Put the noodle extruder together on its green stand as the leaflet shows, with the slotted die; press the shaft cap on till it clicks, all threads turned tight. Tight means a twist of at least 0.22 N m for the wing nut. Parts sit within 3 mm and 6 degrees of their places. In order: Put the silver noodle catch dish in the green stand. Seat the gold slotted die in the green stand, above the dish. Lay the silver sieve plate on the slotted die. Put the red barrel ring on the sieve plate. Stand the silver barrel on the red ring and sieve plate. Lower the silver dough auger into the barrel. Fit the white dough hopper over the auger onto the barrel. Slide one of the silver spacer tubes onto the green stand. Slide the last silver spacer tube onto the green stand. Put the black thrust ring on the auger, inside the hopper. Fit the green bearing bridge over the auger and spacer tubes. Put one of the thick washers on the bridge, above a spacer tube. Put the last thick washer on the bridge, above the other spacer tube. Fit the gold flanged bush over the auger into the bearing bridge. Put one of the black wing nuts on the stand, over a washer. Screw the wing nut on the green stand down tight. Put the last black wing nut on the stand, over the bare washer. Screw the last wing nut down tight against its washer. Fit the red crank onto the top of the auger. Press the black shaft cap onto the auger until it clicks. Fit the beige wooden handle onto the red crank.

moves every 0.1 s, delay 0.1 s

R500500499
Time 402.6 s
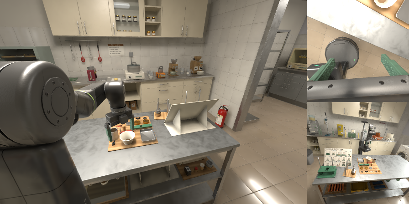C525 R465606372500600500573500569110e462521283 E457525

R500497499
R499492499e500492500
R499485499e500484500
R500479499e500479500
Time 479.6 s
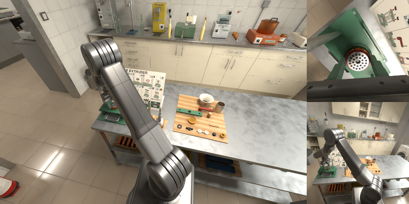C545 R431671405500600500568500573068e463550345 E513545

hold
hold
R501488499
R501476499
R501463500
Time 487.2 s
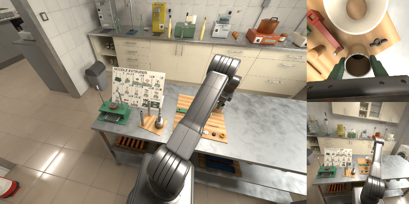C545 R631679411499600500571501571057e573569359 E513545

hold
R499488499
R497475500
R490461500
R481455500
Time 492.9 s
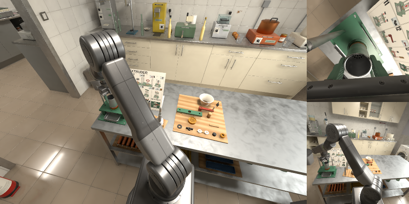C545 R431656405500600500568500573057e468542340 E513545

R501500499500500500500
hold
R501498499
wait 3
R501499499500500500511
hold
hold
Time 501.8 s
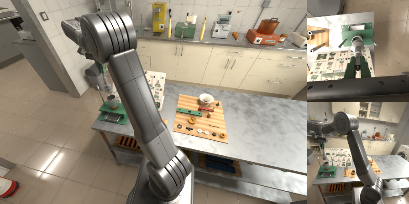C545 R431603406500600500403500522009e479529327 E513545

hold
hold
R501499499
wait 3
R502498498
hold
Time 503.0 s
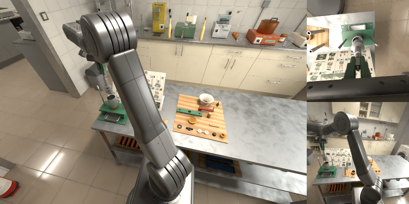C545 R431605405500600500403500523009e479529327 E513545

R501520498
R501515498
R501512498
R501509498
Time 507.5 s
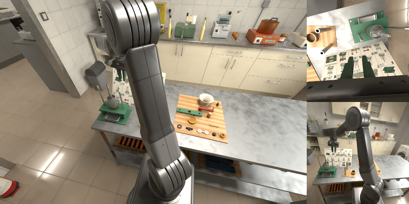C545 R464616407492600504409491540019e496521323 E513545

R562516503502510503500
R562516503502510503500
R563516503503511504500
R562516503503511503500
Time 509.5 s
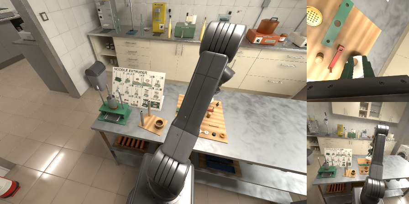C545 R600654417485591538468459585019e559541344 E513545

R540527502503507500500
R527534501502505500500
R514532501
R505525500
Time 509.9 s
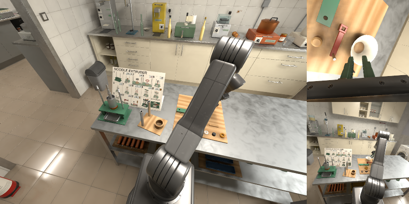C545 R615666418488590543476456586019e569552349 E513545

R500513499501501499500
R498504499
hold
hold
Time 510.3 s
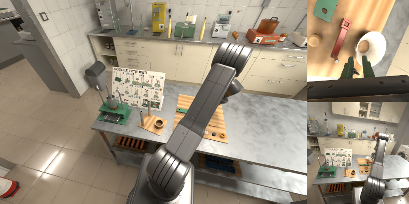C545 R616672418489589543477455586019e570554350 E513545

hold
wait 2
R497499500
hold
hold
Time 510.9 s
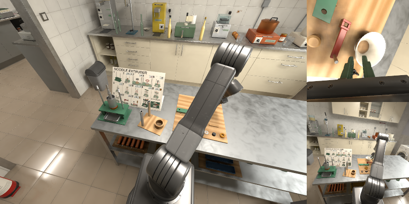C545 R616672418489589543477455586019e570554350 E513545

hold
R498509501
R497520504
R497524508
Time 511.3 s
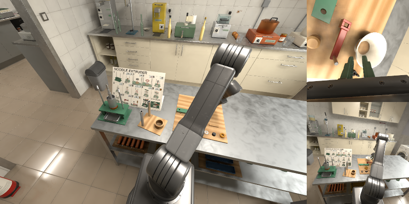C545 R615676419489589543477455586019e571556352 E513545

R497521509
R497512505
R498503501
hold
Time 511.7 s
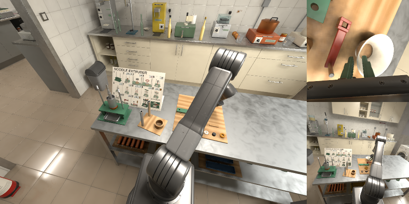C545 R614682422489589543477455586019e572561355 E513545

R499499499500500500481
hold
hold
hold
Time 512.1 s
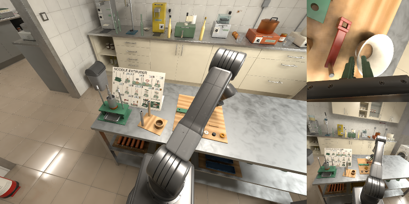C545 R615682422489589543477455586005e572561355 E513545

hold
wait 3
R499489499
R497477499
R491464498
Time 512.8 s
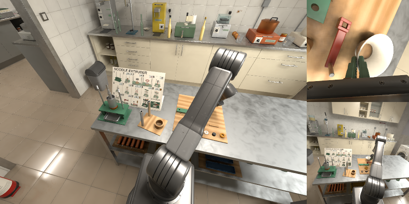C545 R614679421489589543477455586005e570558353 E513545

R484458497
R473460496500499500500
R463468494
R452473493
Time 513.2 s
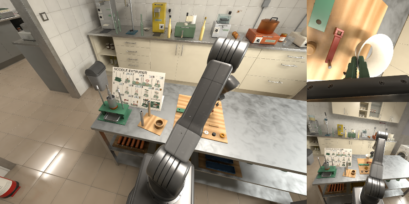C545 R606663420489590543476455586005e561545347 E513545

R444475492
R440476491
R440476490
R440476490
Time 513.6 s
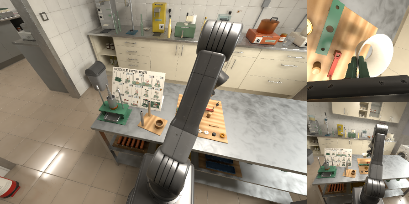C545 R582653417489590543476455586005e544532340 E513545

R440476490
R440476490500499501500
R440476490
R440476490500499500500
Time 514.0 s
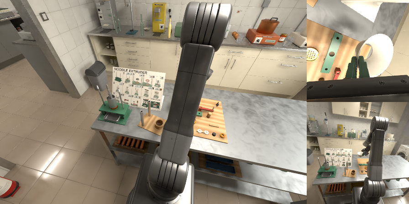C545 R556643413488590543476455586005e529522329 E513545

R440476491
R440477491
R441477490
R441476490
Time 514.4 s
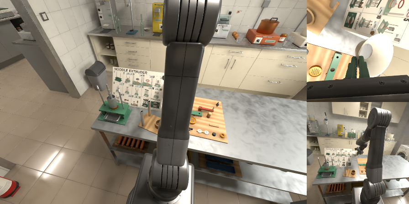C545 R530633409489590543475456586005e517517316 E513545

R441476490500499501500
R440476490
R441476490
R441476490
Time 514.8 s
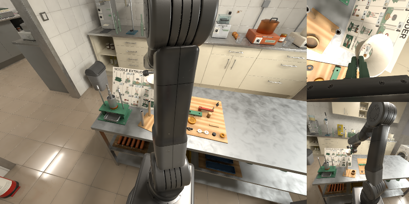C545 R504622405488590543475456586005e511514305 E513545

R441476491
R441477491
R441477491500499501500
R441476491
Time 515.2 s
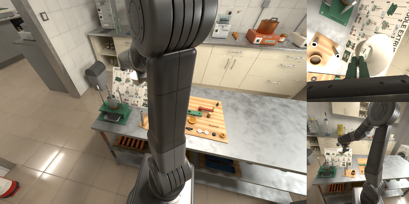C545 R478612401488590543475456586005e508513300 E513545

R441476491
R441477491
R442479491
R448485492
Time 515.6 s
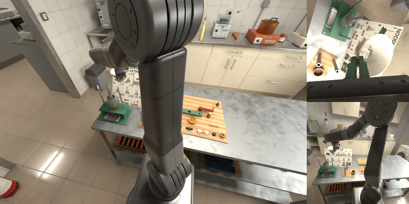C545 R452602398488590543474456586005e502514300 E513545

R457496494
R471513496500499501500
R482528497
R492539498
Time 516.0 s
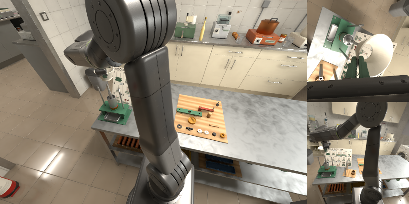C545 R435604395487590542474456586005e494516304 E513545

R499545499
R502548500
R502546500
R501537499
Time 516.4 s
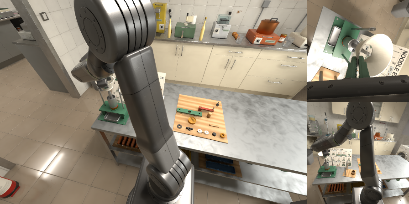C545 R434624395487590542474456586005e486520311 E513545

R501526499
R501514499
hold
R502499499
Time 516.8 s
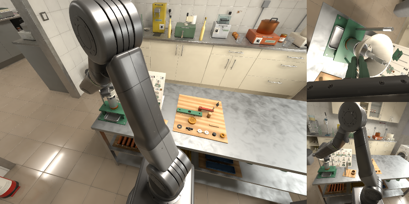C545 R434634395487590542474456586005e483522314 E513545

hold
hold
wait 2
R502499499
hold
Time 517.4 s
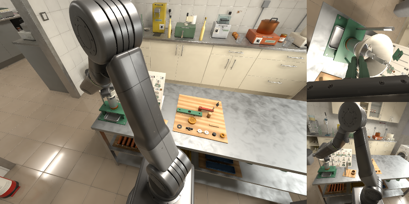C545 R434634395487590542474456586005e483522314 E513545

R502499500501500500500
hold
hold
R501505499
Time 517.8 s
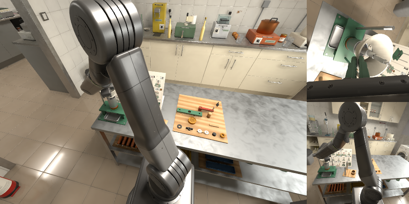C545 R435634395487589543474455585005e483522314 E513545

R500511499501500501500
R500513500
R501512500
R502510499
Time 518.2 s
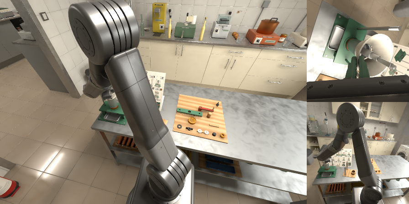C545 R434640395486589543474455585005e481523316 E513545

R501508499
hold
hold
R501501500500500500511
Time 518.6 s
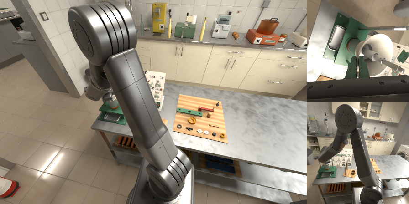C545 R434642395486589544474454585005e480524317 E513545

hold
hold
hold
hold
R501499499
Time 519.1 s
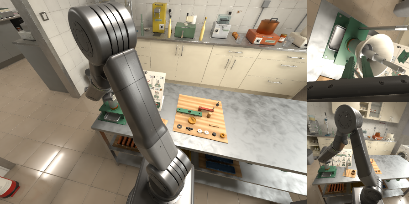C545 R434642395486589544474454585016e480524318 E513545

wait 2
R502491495
R503481492
R504473492
R507472494499501499500
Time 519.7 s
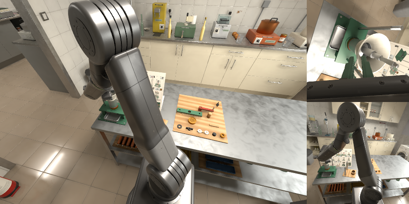C545 R435635393486589544474454585016e484521313 E513545

R515477493496504499500
R526483492494507498516
R542485489490511498500
R553487485486515498500
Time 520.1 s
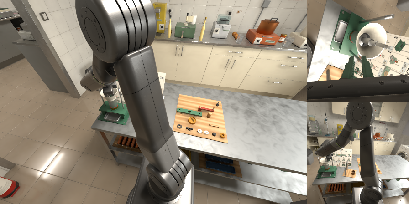C545 R446627389492593536482463591024e492517307 E513545

R559496482484517498500
R560509481484517498500
R557522482484516499500
R552531484485515500500
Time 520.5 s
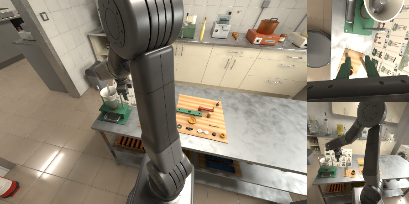C545 R471630382500599515505485599032e500515306 E513545

R543534486488512500500
R533532489491510500500
R520528493495506500500
R510523497498502500500
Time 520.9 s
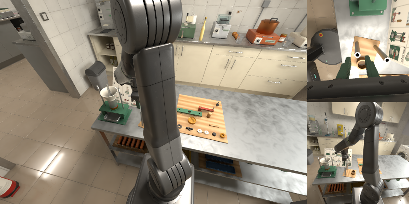C545 R485644377500600501520499598032e500518315 E513545

R504513498499501500500
hold
hold
hold
R500508499
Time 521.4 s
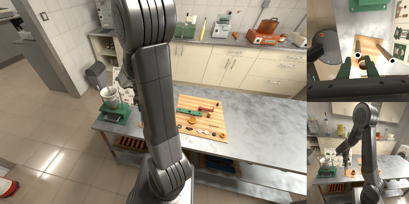C545 R486647377500600500521500598032e499519318 E513545

R500518499
R500526500
R500528500
R500525499
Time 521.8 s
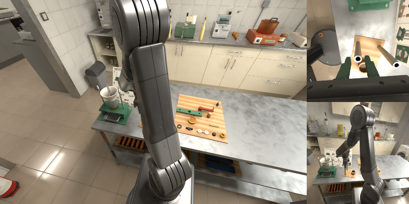C545 R486656377500600500521500598032e495523325 E513545

R501520499
R501512499
hold
hold
